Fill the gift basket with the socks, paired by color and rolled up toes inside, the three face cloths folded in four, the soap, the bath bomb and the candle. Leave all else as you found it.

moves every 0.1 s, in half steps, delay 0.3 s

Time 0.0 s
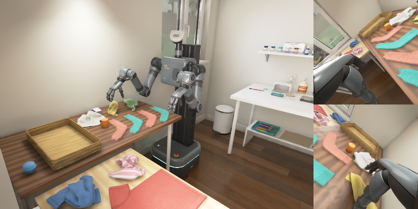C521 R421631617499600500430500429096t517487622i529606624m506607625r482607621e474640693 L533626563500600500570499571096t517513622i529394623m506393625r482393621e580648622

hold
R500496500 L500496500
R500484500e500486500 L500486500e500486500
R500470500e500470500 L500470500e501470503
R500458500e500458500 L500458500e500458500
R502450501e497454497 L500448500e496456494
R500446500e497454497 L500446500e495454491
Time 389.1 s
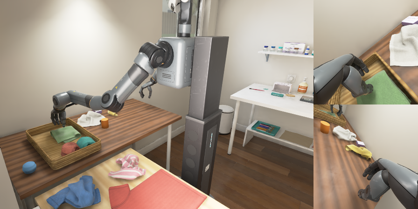C521 R479632635500600500401500516039t517519624i526575625m506575625r485575621e587591604 L351646530500600500572500430035t517479623i526427625m506427624r485427621e446585474

L520472450m500499500
L519472452498502499500t500501500
L520472454i500499500r500499500
L521472452
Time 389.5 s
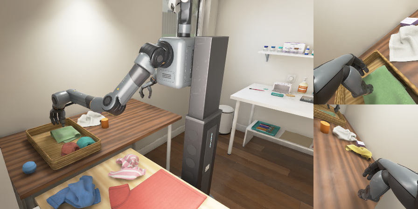C521 R479632634500600500401500516039t517519624i526575625m506575625r485575621e587591604 L355640520500600500572500431037t517480623i526426625m506426624r485426621e451586464

L519472452500500500500t500501500m500499500
L519472452
L518474455
L511484472
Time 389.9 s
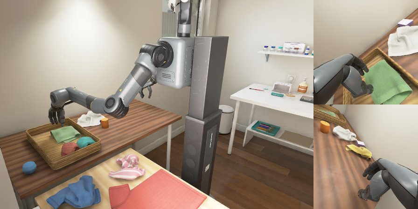C521 R479632635500600500401500516039t517519624i526575625m506575625r485575621e587591604 L359634510500600500571500430038t517481623i526425625m506426624r485425621e455585454

L504494491
hold
hold
hold
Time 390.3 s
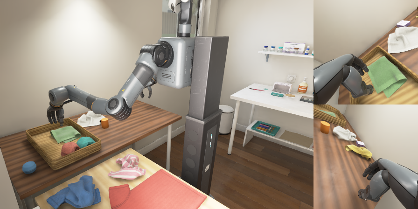C521 R479632634500600500401500516039t517519624i526575625m506575625r485575621e587591604 L362630504500600500571500430039t517481623i526425625m506425624r485425621e458584449

L498522493504500506500
L498544488509500510500
L497554486511500511500
L496550488513500511500
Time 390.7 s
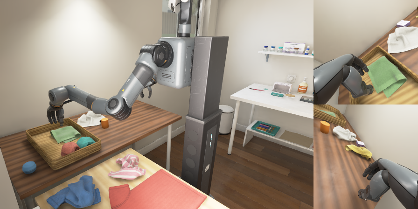C521 R479632635500600500401500516039t517519624i526575625m506575625r485575621e587591604 L361631504499600500571501430039t517481623i526425625m506425624r485425621e458584449

L497552486512498513500
L498550488510498513500r500501500
L498540493506500507500i500501500m500501500
L499528497i500500501m500499500
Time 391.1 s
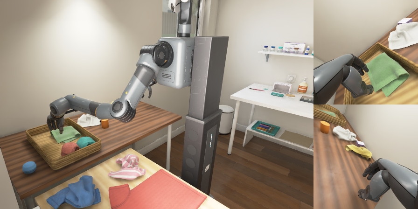C521 R479632635500600500401500516039t517519624i526575625m506575625r485575621e587591604 L361642501491599509571512431039t517481623i526425625m506425624r485425621e463587449

L500522500502500501500t500496500i500502500m500501500
L500522500t500499500i500501500m500501500
L500522500t500496500i500503499
L500520500t500501500i500500499
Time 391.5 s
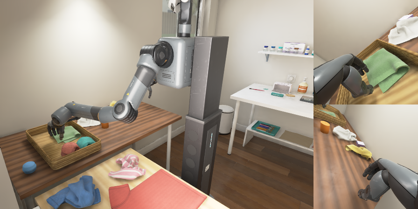C521 R479632635500600500401500516039t517519624i526575625m506575625r485575621e587591604 L360650500487598512571518431039t517481623i526425625m506425624r485426621e465589451

L502514501i500499500
hold
L500500500
hold
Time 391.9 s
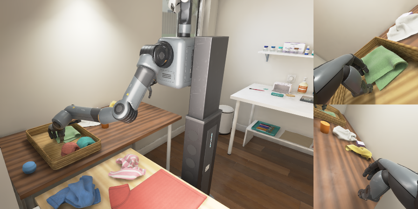C521 R479632635500600500401500516039t517519624i526575625m506575625r485575621e587591604 L360655500487598513571519432036t517479623i526427624m506426624r485426621e464589452

hold
L500502500
L500504500
L500506500
L500506500
L500506500
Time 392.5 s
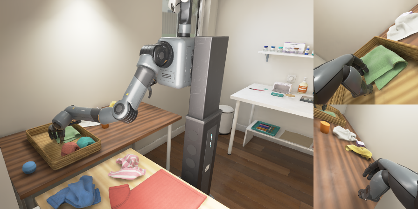C521 R479632635500600500401500516039t517519624i526575625m506575625r485575621e587591604 L360655500487598513571519432037t517480623i526426625m506426624r485426621e464590453

L500506500499500502500
L500506500i500501500
L500506500
L500506500
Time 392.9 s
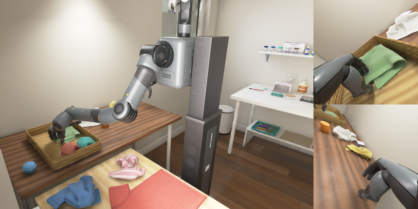C521 R479632635500600500401500516039t517519624i526575625m506575625r485575621e587591604 L360656500487598513571519432037t517480623i526426625m506426624r485426621e464590453

L500500500
hold
hold
hold
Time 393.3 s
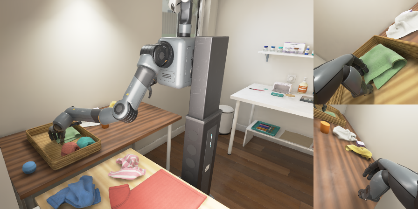C521 R479632635499600500401499516039t517519624i526575625m506575625r485575621e587591604 L360657500486598513570519432037t517480623i526426625m506426624r485426621e464590453

hold
hold
L499502502497502497500t500499500i500502500m500501500r500502500
L497504501494502493500t500497500r501506500
L497504501495500491500t501492499i500505499m500502500
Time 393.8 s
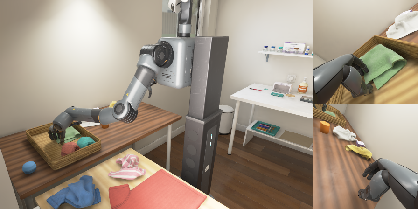C521 R479632635500600500401500516039t517519624i526575625m506575625r485575621e587591604 L360657500486598513570519432037t517480623i526427625m506426624r485426621e464590453

L499504502494500493500t501489498i499507498m500503499r500504500
L500504500497500497500t500500501i500502500m500501500r500501500
L501504498500500500500t499499501i500503500m500504500r500502500
L501504498502500501500i500502501r500502500
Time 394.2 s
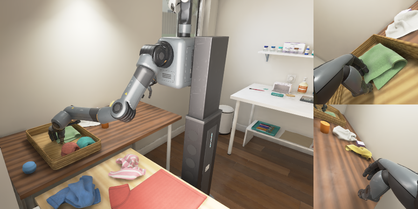C521 R479632635500600500401500516039t517519624i526575625m506575625r485575621e587591604 L360657500490599510571514431031t517475623i526428624m506428624r485431621e462589454

L501504498503500503500t500496500i500503500m500504500r500504500
L501504498503500503500i500504500m500504500
L501504498503500503500t500496500i500505500m500504500r500505500
Lt500496500m500504500
